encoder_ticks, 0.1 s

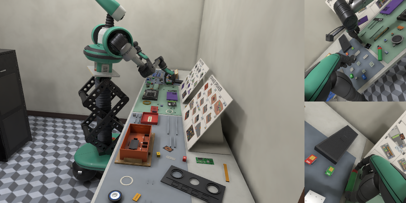R joints 50 -1 -55 68 -2 -90 79, 578 11 830, 2 0 -100, 86 -51 2, 40, tips 15 10 125, 15 85 126, 6 44 69, -10 40 61, -20 39 55. L joints 64 84 -72 130 73 -46 10, 405 215 931, 0 0 -100, -77 64 1, 96, tips 15 12 123, 21 -106 124, 4 -106 125, -13 -107 122, -28 -104 102. Torso joints 278. Base. Camera -354 -1534 1347, 41 83 -37, 90 -42 5
2619,2035,1426,2824,2022,1025,2942,40,15,10,125,15,85,126,6,44,69,-10,40,61,-20,39,55,2782,3003,1224,3533,2880,1525,2162,96,15,12,123,21,-106,124,4,-106,125,-13,-107,122,-28,-104,102,278,0,0,2048

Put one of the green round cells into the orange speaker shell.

2630,2039,1438,2853,2028,992,2927,25,15,18,124,15,76,126,6,44,66,-10,40,58,-21,39,53,2782,3003,1224,3533,2880,1525,2163,96,15,12,123,21,-106,124,4,-106,125,-13,-107,122,-28,-104,102,278,0,0,2048
